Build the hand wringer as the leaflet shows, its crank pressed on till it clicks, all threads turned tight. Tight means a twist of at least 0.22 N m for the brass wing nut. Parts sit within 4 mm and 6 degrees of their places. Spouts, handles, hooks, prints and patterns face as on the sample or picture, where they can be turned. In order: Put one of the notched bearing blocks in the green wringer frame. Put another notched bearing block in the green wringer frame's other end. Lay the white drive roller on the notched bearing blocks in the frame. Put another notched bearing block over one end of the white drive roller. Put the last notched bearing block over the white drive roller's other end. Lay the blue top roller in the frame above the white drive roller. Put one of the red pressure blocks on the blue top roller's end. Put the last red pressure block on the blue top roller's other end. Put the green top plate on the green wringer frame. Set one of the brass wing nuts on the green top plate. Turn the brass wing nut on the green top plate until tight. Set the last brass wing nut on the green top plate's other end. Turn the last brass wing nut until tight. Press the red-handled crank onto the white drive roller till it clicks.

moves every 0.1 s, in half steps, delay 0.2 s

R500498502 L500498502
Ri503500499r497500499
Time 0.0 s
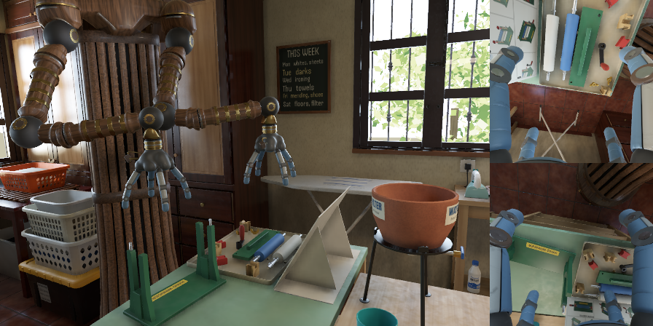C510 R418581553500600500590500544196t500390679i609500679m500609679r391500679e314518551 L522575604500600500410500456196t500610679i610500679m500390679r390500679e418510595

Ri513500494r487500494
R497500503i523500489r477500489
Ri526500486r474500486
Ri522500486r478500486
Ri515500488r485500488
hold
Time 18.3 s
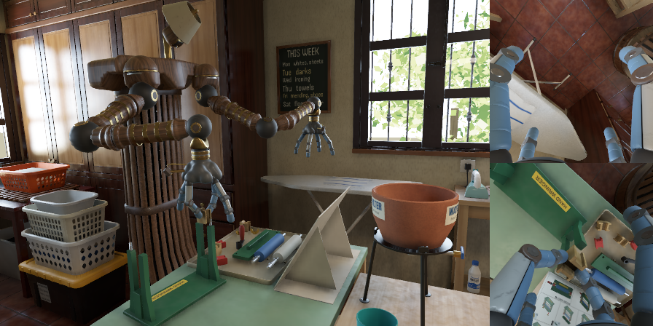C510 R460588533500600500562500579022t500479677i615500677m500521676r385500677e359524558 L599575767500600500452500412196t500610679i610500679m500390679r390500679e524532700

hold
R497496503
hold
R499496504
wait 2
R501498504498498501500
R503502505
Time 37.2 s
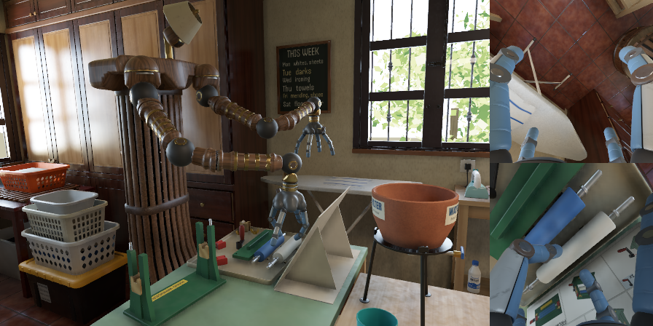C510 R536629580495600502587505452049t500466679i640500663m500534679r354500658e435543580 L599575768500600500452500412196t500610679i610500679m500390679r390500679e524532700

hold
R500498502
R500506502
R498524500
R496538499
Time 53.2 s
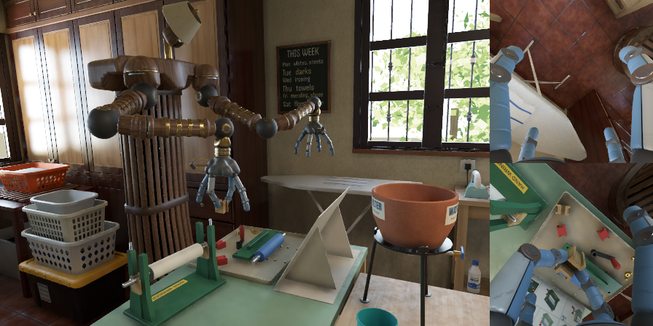C510 R472592573494599492558510581023t500478677i615500677m500520677r384500677e377512552 L598575767500600500452500412196t500610679i610500679m500390679r390500679e524532700

R472468403e465474500
R470474402e473476500
R469484404498502501500e477484501
R471496413e487494501
R481512440498502500500e498504501
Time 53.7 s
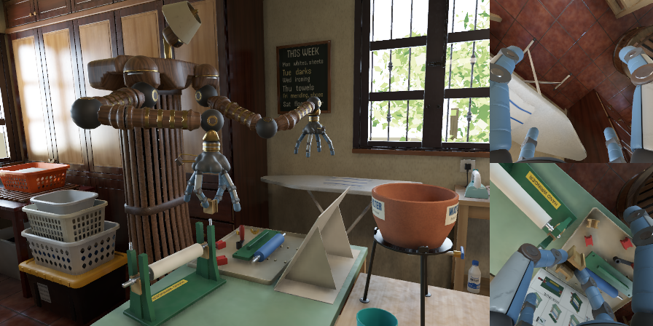C510 R463584543494599492560510579023t500478677i615500677m500520677r384500677e363503552 L598575767500600500452500412196t500610679i610500679m500390679r390500679e524532700

R491524469e504512501
R496518491
R498506501
hold
Rt500511494m499483490
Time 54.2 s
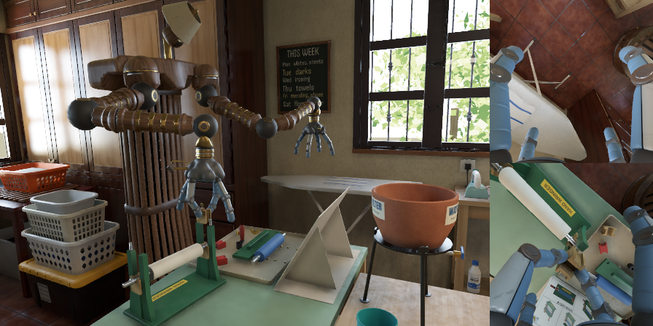C510 R460588533494599492561510579023t500478677i615500677m500520677r384500677e362504553 L599575767500600500452500412196t500610679i610500679m500390679r390500679e524532700

hold
hold
R501496504
R502496507
hold
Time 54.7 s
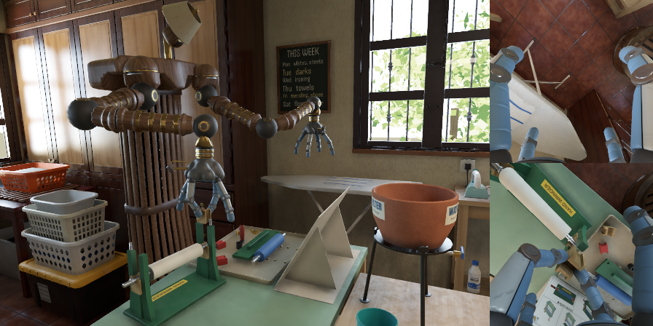C510 R460588534494599491561511579023t500478677i615500677m499520676r384500677e362504553 L599575767500600500452500412196t500610679i610500679m500390679r390500679e524532700

hold
hold
R497500503502498499500
R497502503
R499506504502500499500
R499512504
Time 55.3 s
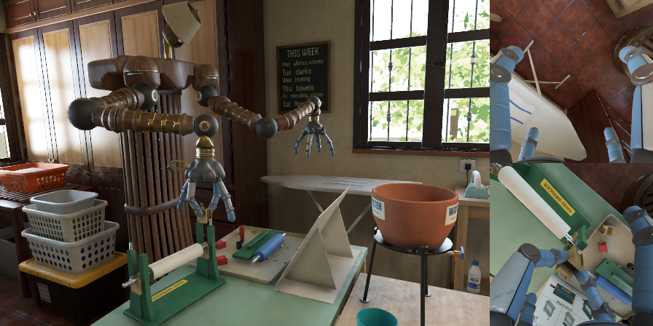C510 R460588534494600492560510579023t500478677i615500677m499520676r384500677e361505553 L599575767500600500452500412196t500610679i610500679m500390679r390500679e524532700

R500514502
R500512502
R499506504
hold
hold
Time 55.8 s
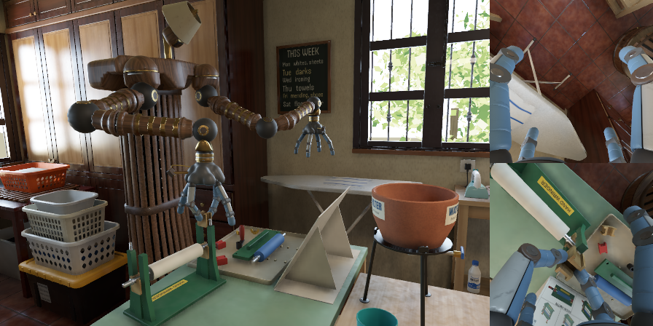C510 R461592534495600493560509579023t500478677i615500677m499520676r384500677e361507553 L599575767500600500452500412196t500610679i610500679m500390679r390500679e524532700

R499520504
R499544504
R499560504e516530504
R500560502
R500546502
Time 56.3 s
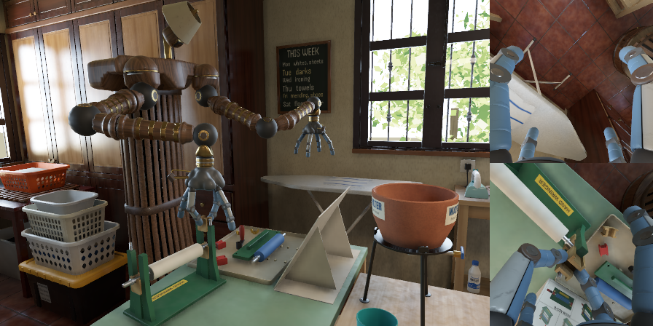C510 R461599534494600493560509579023t500478677i615500677m499520676r384500677e362511554 L598575767500600500452500412196t500610679i610500679m500390679r390500679e524532700

R499526504t500508496m501487493
R497508503t500503499m500495498
Rt500499500m500501500
Rt500499500m500501500
R499500504t500498500m500502500
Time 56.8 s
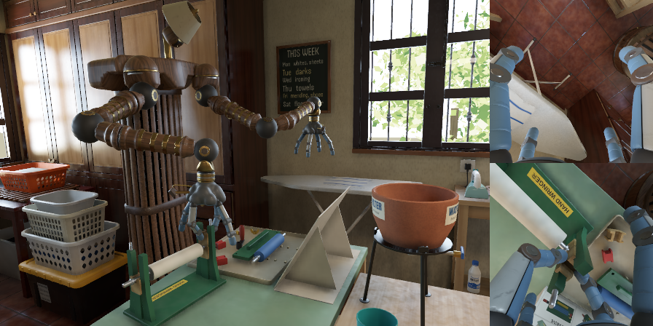C510 R461608534495600493560509579024t500477678i615500677m499520677r384500677e363515555 L599575767500600500452500412196t500610679i610500679m500390679r390500679e524532700

Rt500498500m500502500
Rt500497500m500503500
R500496502i504500498m500503500r496500498
Ri516500492m500505501r484500492
Rt500498501i521500488r483500491
